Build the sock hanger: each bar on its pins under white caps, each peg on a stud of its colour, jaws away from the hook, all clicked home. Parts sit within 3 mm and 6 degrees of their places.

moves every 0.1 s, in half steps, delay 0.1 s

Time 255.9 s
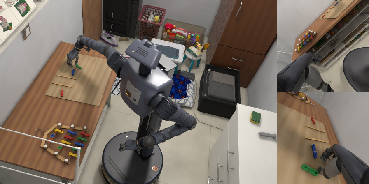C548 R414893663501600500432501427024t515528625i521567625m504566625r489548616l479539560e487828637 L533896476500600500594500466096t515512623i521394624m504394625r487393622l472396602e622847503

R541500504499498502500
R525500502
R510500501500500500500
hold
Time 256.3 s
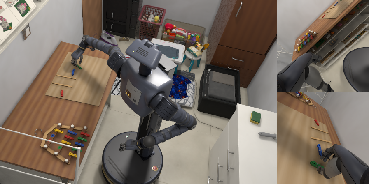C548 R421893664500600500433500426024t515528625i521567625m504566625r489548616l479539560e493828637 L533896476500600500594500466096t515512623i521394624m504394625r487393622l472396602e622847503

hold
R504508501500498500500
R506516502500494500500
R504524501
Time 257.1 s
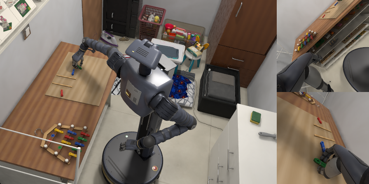C548 R421899665500600500435500424024t515528625i521567625m504566625r489547616l479539560e490830636 L533896476500600500594500466096t515512623i521394624m504394625r487393622l472396602e622847503

hold
Rr499502502
R502502501498500499500
hold
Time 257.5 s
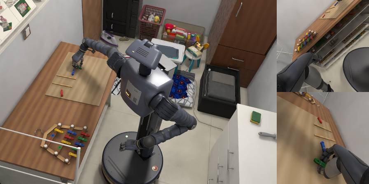C548 R421899665500600500435500424024t515528625i521567625m504566625r488547616l479539560e490830636 L533896476500600500594500466096t515512623i521394624m504394625r487393622l472396602e622847503

Rr499503502
Rt500507500i501497501m500497501r499504502
Ri501497500m500497500r500504503
Ri501496500m500496500r500505503
Ri500495499m500495499
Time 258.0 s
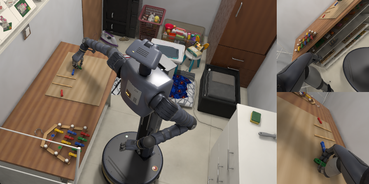C548 R421899665500600500435500424016t515533625i521564626m504564626r488547616l479539560e490830636 L533896476500600500594500466096t515512623i521394624m504394625r487393622l472396602e622847503

Ri500495499
Rt500501499i500495499m500495499
Rt499500499i500495498m500495498
Rt499500499i500495498
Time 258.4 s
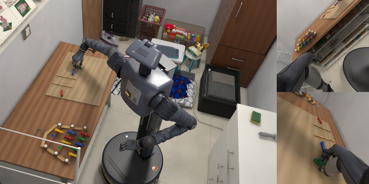C548 R421899665500600500435500424012t515533625i522560625m504560625r489548616l479539560e490830636 L533896476500600500594500466096t515512623i521394624m504394625r487393622l472396602e622847503

Rt499502499i500495498
Rt500505499i499497500
Rt501508499
Rt501508499
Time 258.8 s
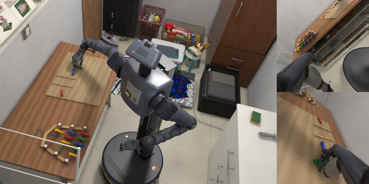C548 R421899665500600500435500424011t515533625i521558625m504559624r489548616l479539560e490830636 L533896476500600500594500466096t515512623i521394624m504394625r487393622l472396602e622847503

hold
R500502500t500502499r500499500
R500492500t501503499
R501476498t501505499
R501450484500498500500t501507498r500501500
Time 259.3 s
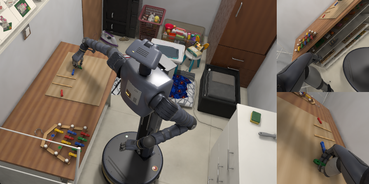C548 R421898665501600500435500424011t515532625i521557625m504558624r489547616l479539560e491829636 L533896476500600500594500466096t515512623i521394624m504394625r487393622l472396602e622847503

R501436462t501509497i500497499
R500450432500496500500t501511497
R501476407498494499500e555508494
R499492394498494499500
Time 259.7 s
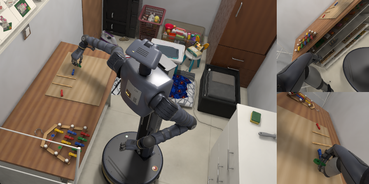C548 R422887654501600500437501423010t515533624i521558625m504559624r489548616l479539560e502829637 L533896476500600500594500466096t515512623i521394624m504394625r487393622l472396602e622848503

R500498392498494499500
R500500392497494501500
R500500390497494501500
R502500391500492500500
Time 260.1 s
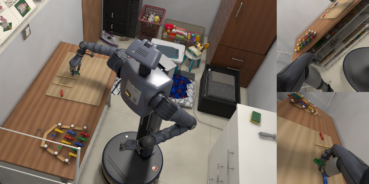C548 R422887627501600500441500419010t515534624i521559625m504559625r489548616l479539560e510833634 L533896476500600500594500466096t515512623i521394624m504394625r487393622l472396602e622848503

R501500392500492500500
R499500394498494499500
R500500392498494499500
R501500392500494500500
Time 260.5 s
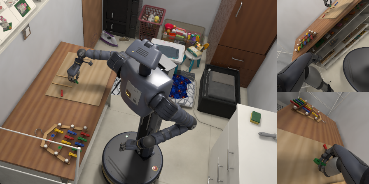C548 R422887606501600500444501417010t515534624i521559625m504559625r489548616l479539560e510836631 L533896476500600500594500466096t515512623i521394624m504394625r487393622l472396602e622848503

R501500392499494502500
R500500392497494501500
R499500394498494499500
R499500394500492500500
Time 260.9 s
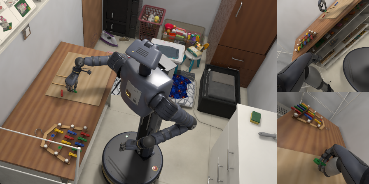C548 R423887582500600500448500414010t515534624i521559625m504559625r489548616l479539560e506840629 L533896476500600500594500466096t515512623i521394624m504394625r487393622l472396602e622848503

R500500392500492500500
R501500392498494499500
R501500394498494499500
R501500392500494500500e451536458
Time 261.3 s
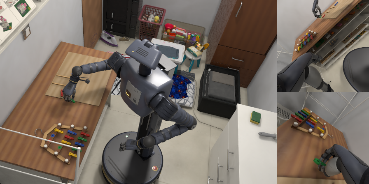C548 R423887559501600500453500412010t515534624i521559625m504559625r489548616l479539560e496846624 L533896476500600500594500466096t515512623i521394624m504394625r487393622l472396602e622848503

R501500392500494500500e452538449
R500500392497494501500e450538444
R499500394497494501500e450536438
R501498394500494500500e452536430
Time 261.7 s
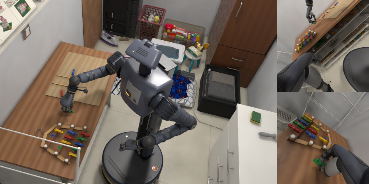C548 R423887535500600500457500410010t515534624i521559625m504559625r489548616l479539560e485854611 L533896476500600500594500466096t515512623i521394624m504394625r487393622l472396602e622847503

R501500392500494500500e455532423
R500500392498494499500e459530418
R500500392498494499500
R501500394500492500500
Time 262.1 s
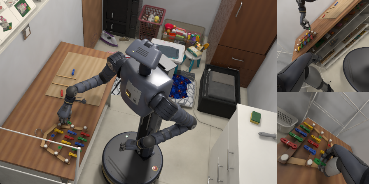C548 R424887511501600500461500408010t515534624i521559625m504559625r489548616l479539560e475861593 L533896476500600500594500466096t515512623i521394624m504394625r487393622l472396602e622847503

R501500394499494502500
R501500392499494502500
R501500394498494499500
R500504403498494499500
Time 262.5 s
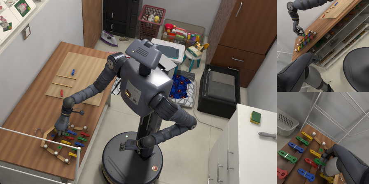C548 R424887484501600500467500406010t515534624i521559625m504559625r489548616l479539560e468863573 L533896476500600500594500466096t515512623i521394624m504394625r487393622l472396602e622847503

R500512415
R499518447499496502500
R501522479
R501514496498500499500
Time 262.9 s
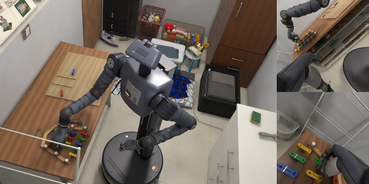C548 R424890472500600500470500405010t515534624i521559625m504559625r489548616l479539560e467862562 L533896476500600500594500466096t515512623i521394624m504394625r487393622l472396602e622847503

R502506501
hold
R500500500
hold
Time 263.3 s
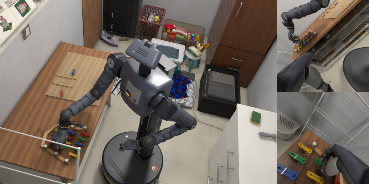C548 R424891472501600500469500405010t515534624i521559625m504559625r489548616l479539560e467863562 L533896476500600500594500466096t515512623i521394624m504394625r487393622l472396602e622847503

R500502500499496502500
R500504500499492502500
R500508500502492501500
R500510500
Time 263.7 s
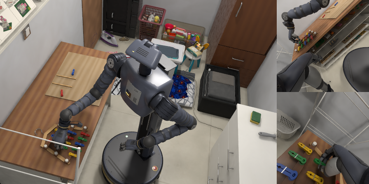C548 R424892471500600500473499404010t515534624i521559625m504559625r489548616l479539560e466862563 L533896476500600500594500466096t515512623i521394624m504394625r487393622l472396602e622847503

R500520500
R500530500
R502534505503500499500t499500500m500498499
R501538509t498501500i500497499m500499500e513506500
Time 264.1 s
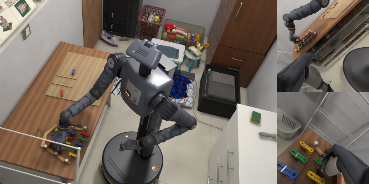C548 R425895471499600500474499403010t516533625i521559625m504558624r489545613l479539560e467862563 L533896476500600500594500466096t515512623i521394624m504394625r487393622l472396602e622847503

R500538511504502495500t497502499m500501500
R502538511t497506499i500496499m500498499r500503503
R502532511504500495500t498508498m500499500
R503528510t499510498
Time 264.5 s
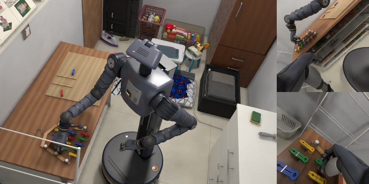C548 R424896471498600500474499404011t514532625i521557625m504557623r489543611l479539560e468863562 L533896476500600500594500466096t515512623i521394624m504394625r487393622l472396602e622847503

R500518506
R499508504501502496500t502503499
R499506504t503504499
R499506502499500497500t504505498
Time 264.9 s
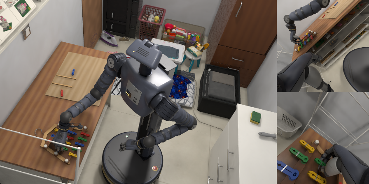C548 R424896471499600501473500404011t514532625i521558625m504557623r489543612l479539560e468863562 L533896476500600500594500466096t515512623i521394624m504394625r487393622l472396602e622847503

Rt504507497
Rt503508497
Rt502498499i500503500m500503500
Rt501493500i499503500r500505503
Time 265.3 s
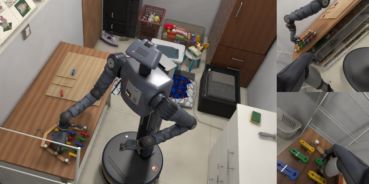C548 R424896471499600500474500404011t516532624i521558625m504558623r489543612l479539560e468863562 L533896476500600500594500466096t515512623i521394624m504394625r487393622l472396602e622847503

Rt500491500i499503500m501503500
Rt498492501i500503500m501503500
Rt498499501i501503500m500503500r499505503
R499506502i501503500m499503500
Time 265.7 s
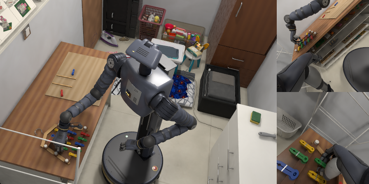C548 R424896471499600500474500404024t515523625i521562625m504561623r489544612l479539560e468863562 L533896476500600500594500466096t515512623i521394624m504394625r487393622l472396602e622847503

Rt499504500i500503500m499503499
Rt500502500m499503499
Rm500503500
Rm500504501r500505503
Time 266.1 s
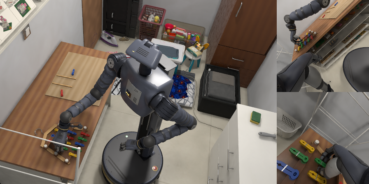C548 R425896471499600500474500404024t515526625i521565625m503565622r489544612l479539560e468863562 L533896476500600500594500466096t515512623i521394624m504394625r487393622l472396602e622847503

hold
hold
R500498500r500507507
R499492497500500500500m500502501
R499482497m500501500
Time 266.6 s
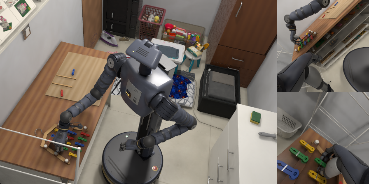C548 R425895471499600500474500404025t515526625i521565625m503568623r489546614l479539560e467863562 L533896476500600500594500466096t515512623i521394624m504394625r487393622l472396602e622847503

R500478500m500499500r500506506
R499472502t500501500r499501501
R499470510i500501500m500498501r499497498
R497474539500502500500
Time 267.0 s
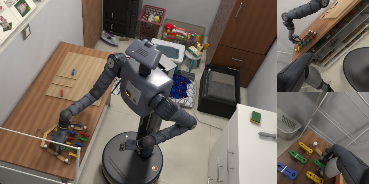C548 R424890471499600500473500404024t515527625i521565625m503567623r489552620l479539560e466862563 L533896476500600500594500466096t515512623i521394624m504394625r487393622l472396602e622847503

R497480571500506500500m501499502r500497498
R494488595500508500500
R493496606500508500500r500499499
R494500608500508500500e527494588
